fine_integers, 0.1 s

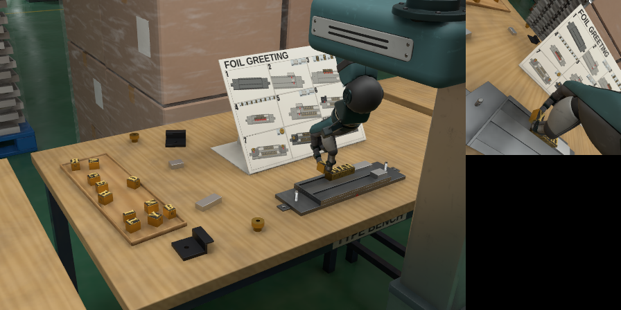R 335 -68 918, -1 -12 -99, 99 -11 0, 11, tips 15 29 124, 15 66 125, 6 44 67. Base. Camera -449 706 1450, 76 -49 -43, -54 -84 1
33534,-6808,91806,22805,20346,-1355,1114,1518,2891,12442,1510,6567,12542,627,4442,6669,0,0,0

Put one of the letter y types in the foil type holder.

33471,-6788,91611,22794,20378,-1324,0,1574,3321,12355,1617,6157,12455,620,4392,6698,5,1,-2
